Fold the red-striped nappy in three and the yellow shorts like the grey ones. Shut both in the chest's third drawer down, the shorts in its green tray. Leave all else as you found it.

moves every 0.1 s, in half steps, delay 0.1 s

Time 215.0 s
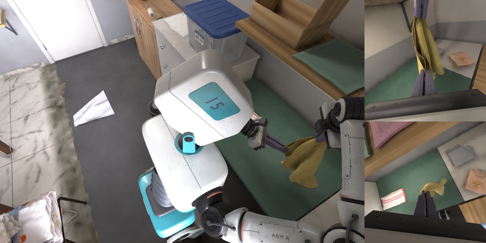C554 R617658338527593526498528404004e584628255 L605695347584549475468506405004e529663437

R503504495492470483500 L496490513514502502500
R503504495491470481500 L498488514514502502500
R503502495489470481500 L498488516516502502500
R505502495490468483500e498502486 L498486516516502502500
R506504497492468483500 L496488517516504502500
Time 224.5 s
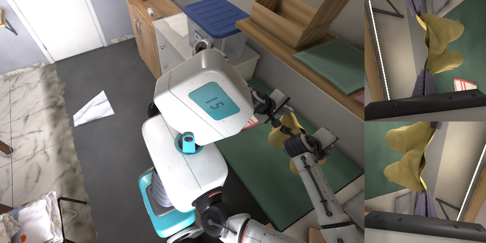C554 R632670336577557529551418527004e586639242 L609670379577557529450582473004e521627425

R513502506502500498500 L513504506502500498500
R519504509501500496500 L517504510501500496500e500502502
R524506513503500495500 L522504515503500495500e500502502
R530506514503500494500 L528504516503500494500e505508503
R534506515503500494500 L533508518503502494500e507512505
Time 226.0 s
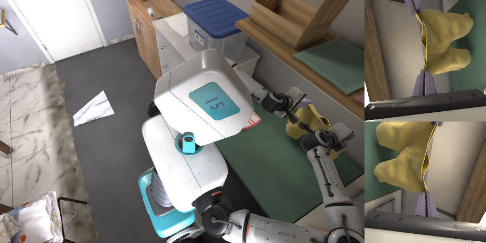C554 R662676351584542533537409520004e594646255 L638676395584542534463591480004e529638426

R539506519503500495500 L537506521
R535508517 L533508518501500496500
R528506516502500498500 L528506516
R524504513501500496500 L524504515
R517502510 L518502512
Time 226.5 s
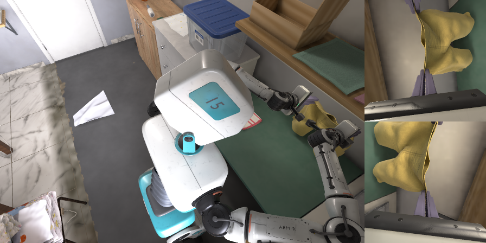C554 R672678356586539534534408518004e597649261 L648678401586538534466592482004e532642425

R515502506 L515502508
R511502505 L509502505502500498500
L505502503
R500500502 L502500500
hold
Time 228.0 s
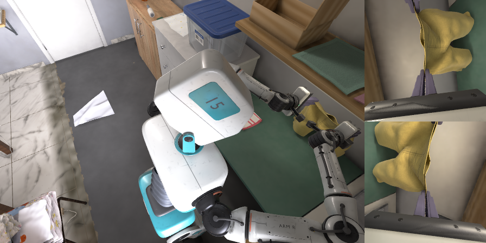C554 R675682358586538534534408518004e598651262 L651682403586538534466592482004e533645424

R478538489497500505500 L479536491499500504500
R476542485497500505500e498506486 L474544487497500506500
R472548484497500506500e498506484 L470548484497500506500
R467548482497500506500 L467550480497500506500
R465550483495500509500 L465548481497500506500
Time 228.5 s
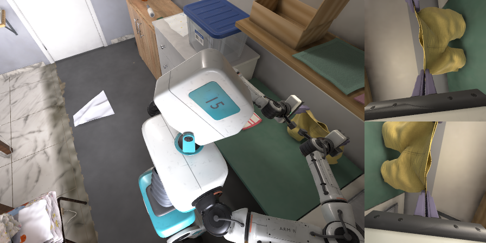C554 R668694354584543533538410520004e598654259 L643694399584543533462590480004e533647426

R465550481495500509500 L465548483495500509500
R463548481497500508500 L465548483495500509500e500506502
R463546481495500509500 L463548481495500509500
R463546481495500509500 L463546479497500508500
R463548481495500507500 L463546481497498508500
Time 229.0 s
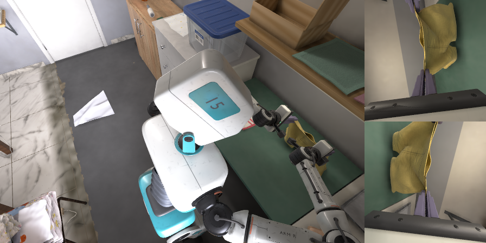C554 R658707348580551531545414524004e597657254 L633707394581550531455586476004e533650428

R463548479495500509500e498508488 L463548479495500509500
R463546479495500509500e497502490 L463548479495500509500
R463546481495500509500 L463546481495500509500
R463546479495500509500 L461548481495500511500
R461546479495500509500 L461544481495500509500
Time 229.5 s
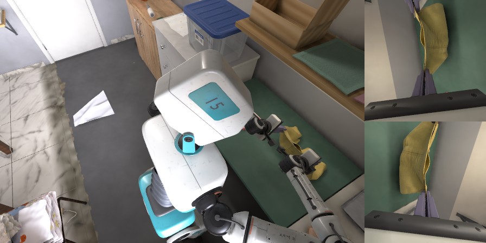C554 R647720343576558529551419528004e597660251 L623721388576558529449581473004e534655428

R461544479495500509500 L461544479495500509500e504510499
R461544479495500511500 L461544479495500511500e507510493
R461544477495500511500 L458544475495500511500e506514497
R458544475493500511500 L456542476493500511500e504518499
R457540478493500511500 L457540478493500511500e505518495
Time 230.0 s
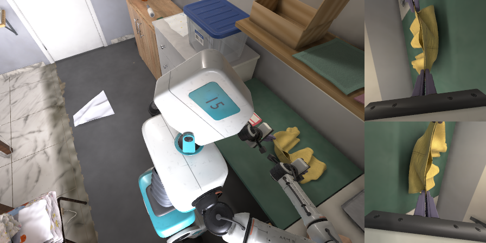C554 R636733336571566526558425531004e596664248 L611733382571566526442575469004e535659428

R455538478495500511500 L457540478495500511500e505514495
R454540476493502511500 L456540476495500511500
R454538474493500511500 L454536474493500511500
R454534476493500511500 L452534474493500511500
R454528474495500511500 L452530474495500511500
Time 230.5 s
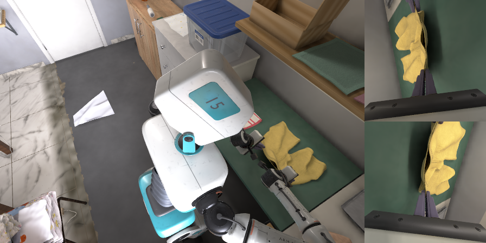C554 R624743331564573523565432535004e595667246 L600743376564573522435568465004e536664427

R452524474495500509500 L454524474495500511500
R456520476495500507500e498504498 L456518476495500509500
R461516479495500507500e497500496 L461514479497500506500e507504491
R470510484497500506500e497502494 L470510484497500505500
R476506487e499498494 L476506487499500504500
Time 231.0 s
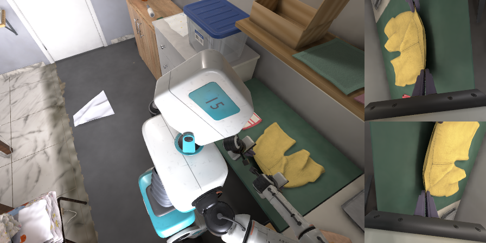C554 R611749323558579519570440538004e595669244 L587749369558579519430560463004e538667425

R481504491498500502500e500498498 L483504492
R489502493e499500496 L489502493498500502500
R495500497e499500496 L494502497
R498498500 L498500498500500500500
hold
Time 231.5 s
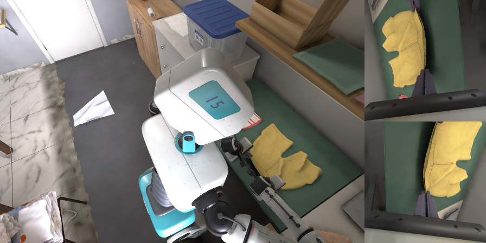C554 R608750321557580519571441538004e594669243 L584750367556581518429559462004e538667424

hold
R504498501500500502506
R506496503500500500514
R507494505
R507494505500500500519
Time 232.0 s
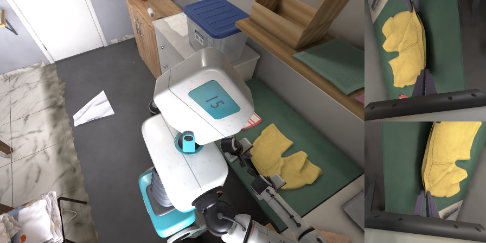C554 R609749322557580518571441538017e594669243 L583750367556580518429559462004e539667424

R508494503
R506494503
hold
hold
R498500498
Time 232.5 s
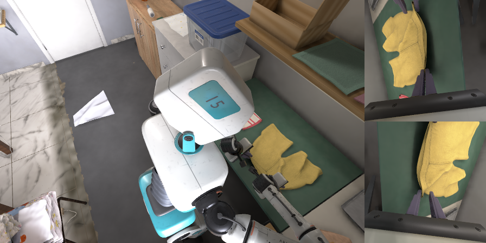C554 R610748323557580518571441538026e594668244 L584750367556580518429559462004e539667424

R493498495500500502500
R489494491499500504500
R484490490497498505500
R478484487497498508500
R476478485496498513505
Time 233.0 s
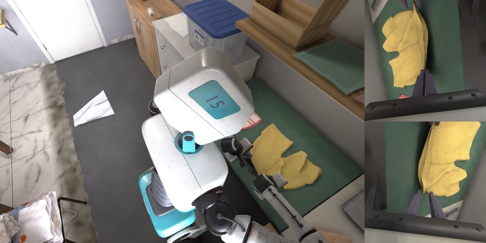C554 R607746321554582518573444540026e593667242 L584750367556580518429559462004e539667424

R484468490496500517500
R495460497499504520509
R506460503503514520500
R516466510509522519503
R522472515510526517500
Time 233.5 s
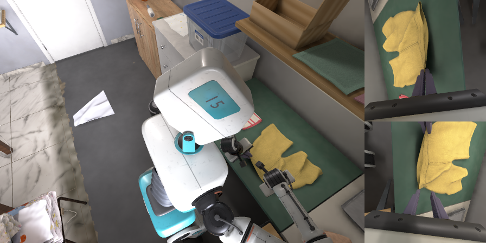C554 R605737319541590515582456537035e590661237 L584750367556580518429559462004e539667424

R524476515512528514503
R524480515512530512500
R525482517512530512500
R527484519512530511500
R529488518511530509505e504488516
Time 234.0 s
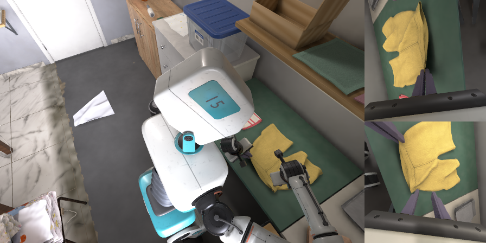C554 R611731324532593516594466508041e591659239 L584750367556580518429559462004e539667424

R529494518511532507500e506492517
R531496520511532507500
R534500524511532507500 L500498500
R534502526511532505503
R536502529511532505500
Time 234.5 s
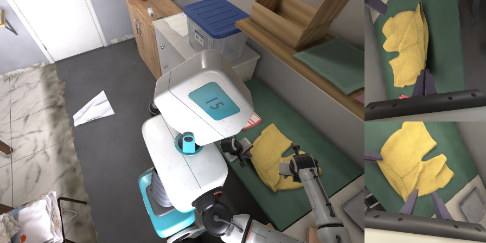C554 R621729330530594516593475472050e593658244 L584750367556580518429559462004e539668424

R539502531511532505500
R541504533511532505500
R541504535511532505500
R541506537511532505500e511496539
R543506536511532505503e512500545
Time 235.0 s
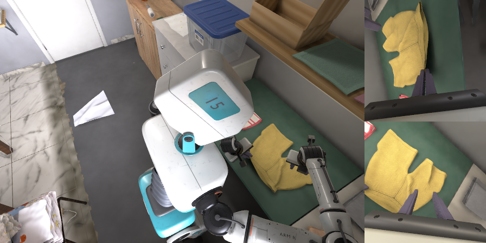C554 R632730339530594516580484443049e597659254 L584750367556580518429559462004e539668424

R543506536511530505500e512508545
R541508537511530505504e510508543
R539508535508528503500
R537508531508526503500
R530506526508522503500
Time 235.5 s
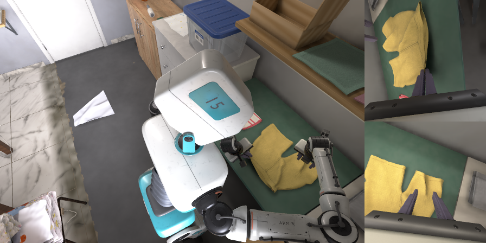C554 R643732349530594516561494421049e600660267 L583750367556580518429559462004e539668424

R525506523506518501500
R521506517504514501500
R516504514504510501500
R511502509504508499500
R507502505
